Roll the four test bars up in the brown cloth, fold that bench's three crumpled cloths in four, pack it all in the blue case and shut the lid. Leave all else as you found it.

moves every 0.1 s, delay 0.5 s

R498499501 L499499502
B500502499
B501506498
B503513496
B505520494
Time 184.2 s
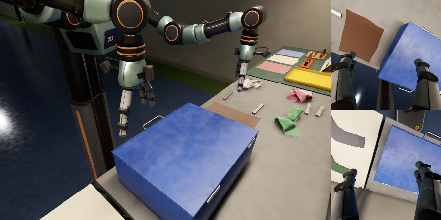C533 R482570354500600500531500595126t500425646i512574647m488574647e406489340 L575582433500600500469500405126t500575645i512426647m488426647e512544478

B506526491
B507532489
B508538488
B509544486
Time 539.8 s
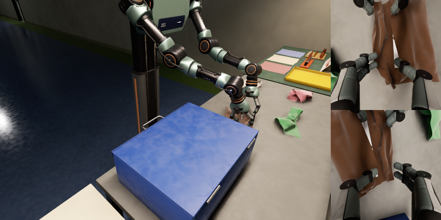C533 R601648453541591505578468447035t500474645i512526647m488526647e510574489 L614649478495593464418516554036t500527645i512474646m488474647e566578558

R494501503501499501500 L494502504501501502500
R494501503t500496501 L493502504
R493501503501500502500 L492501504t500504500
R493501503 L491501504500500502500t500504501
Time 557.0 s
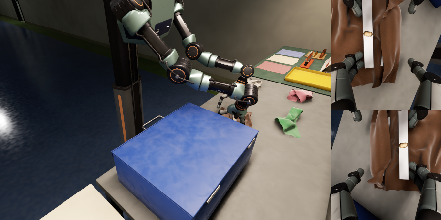C533 R582652460488590541595523478100t500441645i512558646m488559646e513579453 L590651489465590476409472530100t500559646i512442647m488441647e541581539

R493499503500502501500 L495499503500502500500
R493499503m500498500 L495499503499502500500
R492499504500502501500m500497500 L495499503499502500500
R493498504 L494499503499502500500
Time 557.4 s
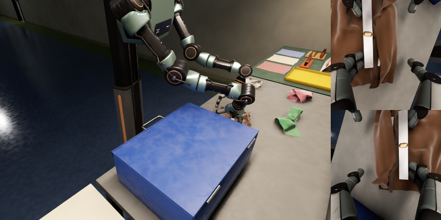C533 R579652461488590541594524475100t500441645i512558646m488559647e510581455 L588651489465590476409473533100t500559646i512442647m488442646e539582540

R493498503499502501500 L494499502500502499500
R495498502 L496499502
R497499501 Lm500503500
hold
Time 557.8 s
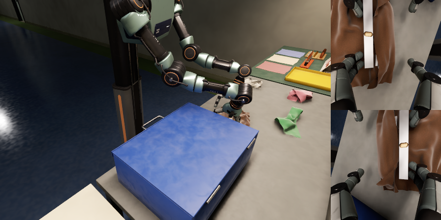C533 R577652462488590542593525473100t500441645i512558646m488558647e507583456 L587651490464590476410474536100t500559646i512442647m488441646e538583540

hold
Lm500503501
hold
hold
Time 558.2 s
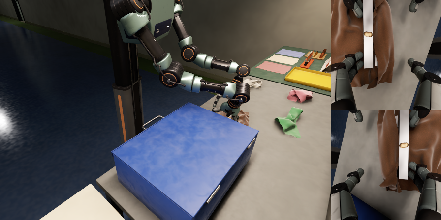C533 R575651463488590541592526471100t500441645i512558646m488558647e506584458 L585651491464590476411475538100t500559646i512442647m488441646e536584540

R500492500t500508500i500491500m500499500 L500492500t500492499i500509500m500502500
R501486499t500512500i500487500m500499500 L502486499t500489499i500512500m500501500
R503484499i500487500m500499500 L504484499i500512500
R504486498500500499500t500507500i500503500m500501500 L505486499499500499500t500493500i500512500m500499500
R507488497499500498500t500504500 L507488499499500498500t500495500i500512500
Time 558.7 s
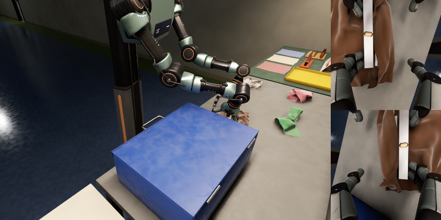C533 R575651463488590541592526471100t500441645i512558646m488558647e506584458 L586651491464590477411474538100t500559646i512442647m488442646e536584540

R507490496499501498500t500504500 L508490499499500497500t500496500i500512500
R508492496498501497500t500505500 L509492500500499497500t500495500i500505500
R508494495498501496500t500506500 L510494500500499496500t500494500i500505500
R510496495498500496500t500505500 L512496500499499495500t500494500
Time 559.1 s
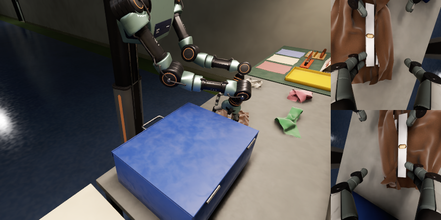C533 R576647462488590541592526471083t500452645i512546646m488557647e506584458 L587647491464590477411475538084t500549645i512453646m488443646e537584540

R510498494497500496500 L512498500499499495500
R511498494497501495500 L513499500499499495500t500496500
R512499494497501494500 L514499499499500494500t500496500
R511499493497501495500t500501500 L514499499498499494500t500499500m500501500
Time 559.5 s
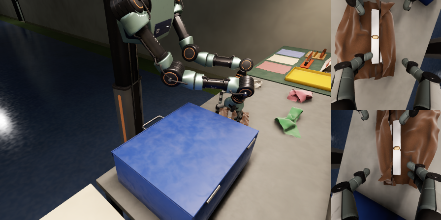C533 R580643461492592539593521470082t500457645i512554646m488558647e507583457 L591643490468592476410478537073t500544645i512464647m488442647e538583540

R511499493497501495500t500503500 L514499500498499494500t500493499i500506499m500508501
R511499493497501495500 L513499501499499494500t500498500i500501500m500504500
R511499493497501495500t500503500 L513499500499499494500i500499500m500510500
R511499494497501495500t500503500 L513499500499499494500m500511500
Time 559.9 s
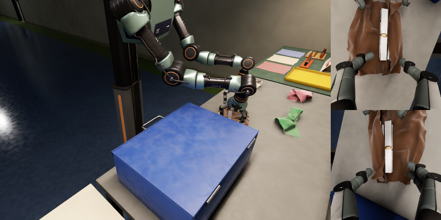C533 R585643458498593536594514468079t500461645i512554646m488558647e509582457 L597643490475593474408486536066t500538645i512467647m488442647e540582540

R510499494497501495500t500506499i500493501m500493501 L513499500499499495500m500511500
R507499496t500502500i500496500m500497500 L508499500m500512500
Ri500488500m500489500 L502499500500500498500m500511500
R499499500500500499500i500489500m500489500 L499499500500500499500t500488498i500508499m500507499
